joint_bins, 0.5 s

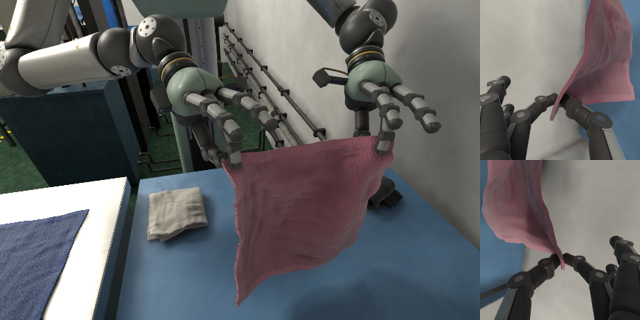R joints 39 24 -58 109 -5 -62 48, 648 36 1175, 82 32 -47, 39 28 88, 0, tips 0 -7 145, 23 78 145, 0 10 148, -23 78 145. L joints 11 50 -15 116 -34 -35 72, 642 264 1157, 83 -26 -49, -50 4 -86, 0, tips 0 8 145, 23 -78 145, 0 -9 147, -23 -78 145. Torso joints 935. Base. Camera 904 4 1378, -77 14 -62, 19 98 -2

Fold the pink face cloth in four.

125 115 130 119 141 114 138 0 128 128 128 128 128 128 128 128 128 128 128 128 136 132 126 124 125 123 117 0 128 128 128 128 128 128 128 128 128 128 128 128 128 128 128 128
